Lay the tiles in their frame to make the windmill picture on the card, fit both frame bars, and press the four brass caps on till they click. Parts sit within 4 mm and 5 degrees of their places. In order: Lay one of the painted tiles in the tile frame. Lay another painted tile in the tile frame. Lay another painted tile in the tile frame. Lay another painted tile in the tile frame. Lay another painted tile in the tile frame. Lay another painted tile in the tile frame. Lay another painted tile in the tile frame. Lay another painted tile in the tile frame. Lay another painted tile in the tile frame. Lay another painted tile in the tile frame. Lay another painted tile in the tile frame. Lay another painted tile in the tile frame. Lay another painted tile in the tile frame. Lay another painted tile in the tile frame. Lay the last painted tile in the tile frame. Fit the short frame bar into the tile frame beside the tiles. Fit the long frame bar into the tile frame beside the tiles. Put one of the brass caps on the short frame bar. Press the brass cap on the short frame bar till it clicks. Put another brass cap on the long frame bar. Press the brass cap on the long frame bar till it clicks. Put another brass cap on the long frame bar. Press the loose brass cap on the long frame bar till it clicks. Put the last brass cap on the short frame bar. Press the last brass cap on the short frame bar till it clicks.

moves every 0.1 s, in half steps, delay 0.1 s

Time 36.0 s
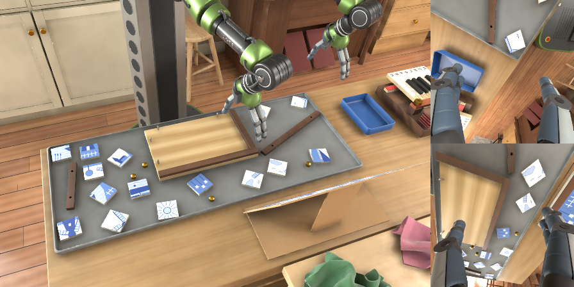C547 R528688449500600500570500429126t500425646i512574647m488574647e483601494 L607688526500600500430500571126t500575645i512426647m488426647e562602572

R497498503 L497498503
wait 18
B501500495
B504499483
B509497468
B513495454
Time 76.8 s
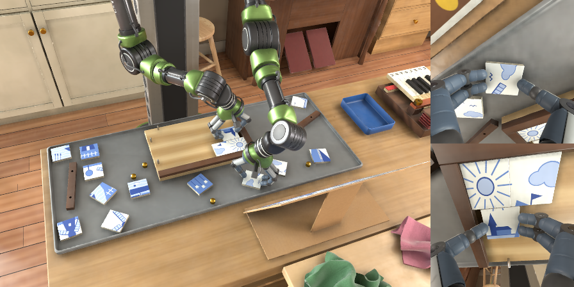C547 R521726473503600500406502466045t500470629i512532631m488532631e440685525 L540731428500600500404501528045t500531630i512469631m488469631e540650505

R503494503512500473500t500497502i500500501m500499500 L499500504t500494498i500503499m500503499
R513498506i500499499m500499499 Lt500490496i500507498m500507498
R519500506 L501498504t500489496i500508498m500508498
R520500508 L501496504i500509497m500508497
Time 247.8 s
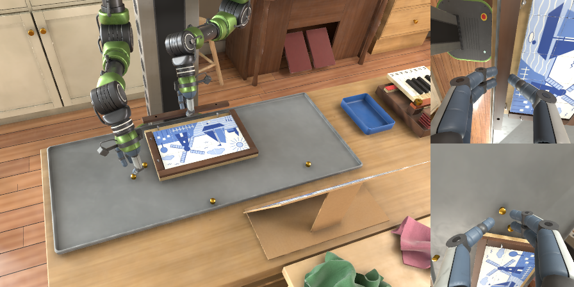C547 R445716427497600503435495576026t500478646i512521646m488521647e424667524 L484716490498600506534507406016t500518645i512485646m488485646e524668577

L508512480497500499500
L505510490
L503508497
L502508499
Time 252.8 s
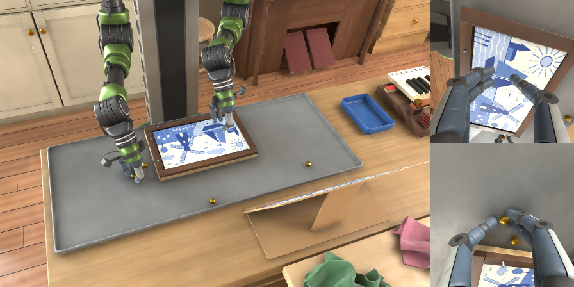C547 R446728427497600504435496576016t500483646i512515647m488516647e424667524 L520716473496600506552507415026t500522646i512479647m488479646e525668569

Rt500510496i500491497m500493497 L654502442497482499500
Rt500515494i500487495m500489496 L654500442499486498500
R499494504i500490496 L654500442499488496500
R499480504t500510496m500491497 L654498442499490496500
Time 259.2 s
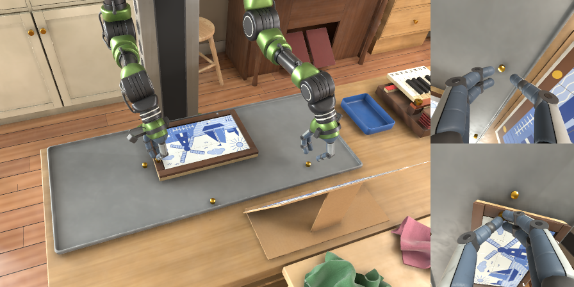C547 R464717439499600500435499576000t500493646i512508647m488506647e424668535 L588717446496600504565505424026t500522646i512479647m488479646e544656537

R499516503t500504498i500498499m500496498
R499520503
R497522503
R497524503
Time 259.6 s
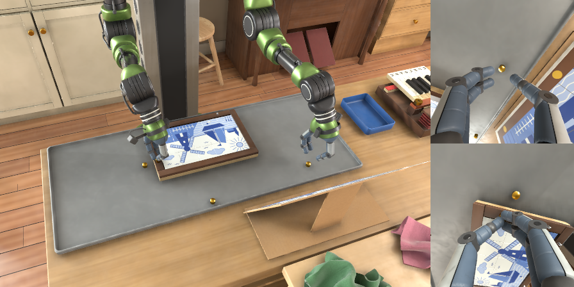C547 R464718439500600499435500576000t500495645i512507646m488505647e424668534 L588716447496600503565505424026t500522646i512479647m488479646e544656537

R497526503
hold
R497522503
R495512504
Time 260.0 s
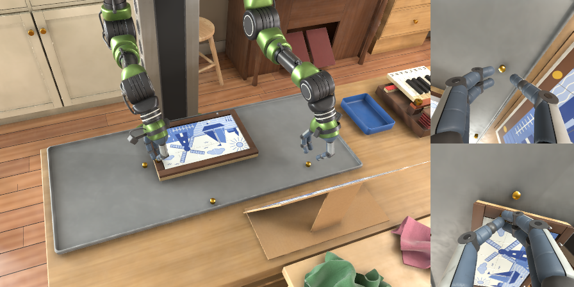C547 R464718439500600499435500576000t500495644i512507646m488506647e424668534 L588716447496600503565505424026t500522646i512479647m488479646e544656537

R497500503i500498500m500496499
R499496503506500504500t500499500i500501500m500500499
R500492500508500506500t500492501i500506501m500507500
R500490500508500506500t500487501i500510500m500511499
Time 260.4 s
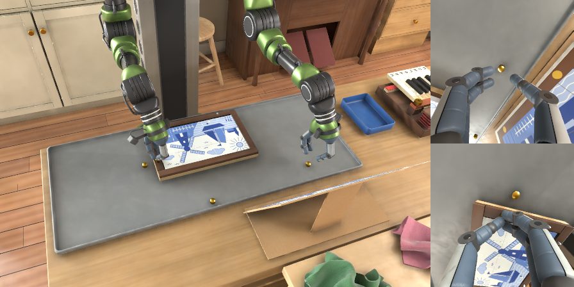C547 R464718439498600502435497576000t500493645i512509646m488507647e425668533 L588717446496600504565505424026t500522646i512479647m488479646e544656537

R500490500t500488501m500511500
R501496502
R501502502
R500510500m500501500
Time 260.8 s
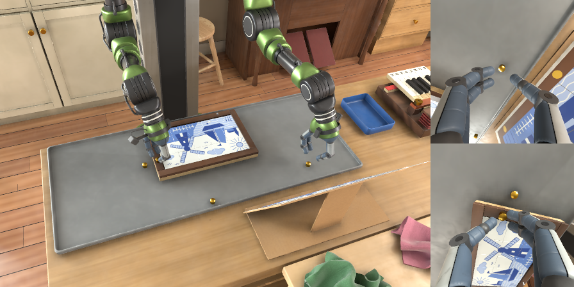C547 R464717439496600504436494576018t500482646i512517646m488517647e425668531 L588716446496600504565505424026t500522646i512479647m488479646e544656537

R498518501
R498520501
R499518503
hold
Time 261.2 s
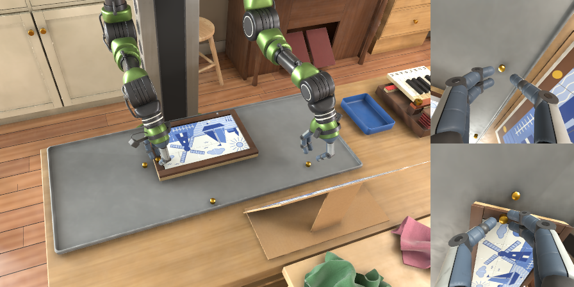C547 R464720439496600504435494576019t500482646i512517646m488517647e425668531 L588716446496600504565505424026t500522646i512479647m488479646e544656537

R501506502t500505500i500497500m500496500
Ri500496500m500495500
R499506503t500505500i500496500m500495500
Rt500501500i500499500m500499500
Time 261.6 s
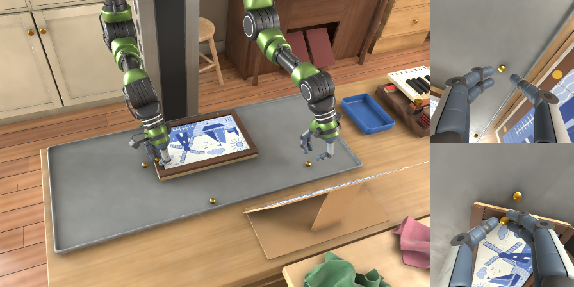C547 R464721439497600504435495576011t500486645i512514647m488514647e425668531 L588716447496600504565505424026t500522646i512479647m488479646e544656537

R497504505t500502499i500499499m500498499
R497502505t500502499
Rt500503499i500497499m500497499
R499498503i500498500
R499494503
R499490503
R499484503m500499500
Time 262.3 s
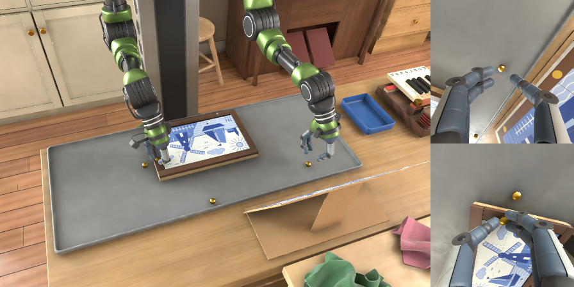C547 R464721439496600504435494576008t500487645i512513646m488512646e425668531 L588716446496600504565505424026t500522646i512479647m488479646e544656537

R499476503
R499472503
R499474503i500499500m500499500
R500476500t500501500
